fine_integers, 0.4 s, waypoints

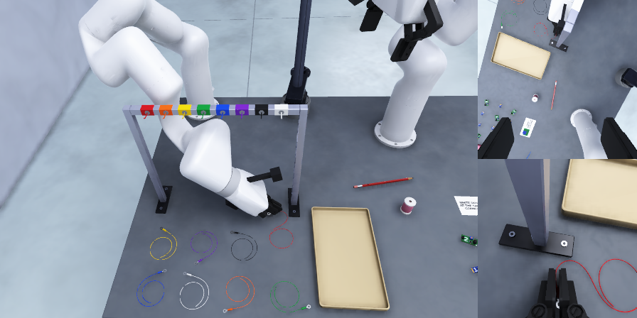R 437 5 29, -18 66 -73, 93 35 8, 3. L 353 180 482, 4 -16 -99, -84 -54 6, 89. Camera 938 98 796, -63 -22 -75, -26 96 -6
43727,504,2871,-13864,-20678,-6491,327,35289,18028,48216,26472,-14385,1698,8900

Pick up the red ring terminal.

42532,-4,3185,-13525,-21142,-6672,24,35305,17852,48107,26768,-13186,1758,4900
